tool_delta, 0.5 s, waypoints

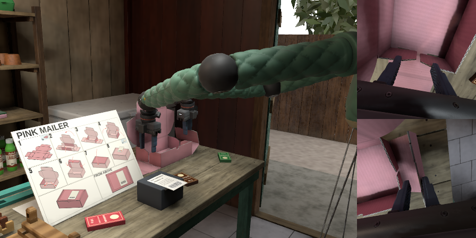R 53 437 1569, 3 99 15, 61 -14 78, 24. L -125 462 1374, -1 100 1, 78 2 -62, 58. Base. Camera 538, 0 23 97, 100 -2 0

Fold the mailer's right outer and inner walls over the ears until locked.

R498526526535500502534 L499503517498500500504 B500500500
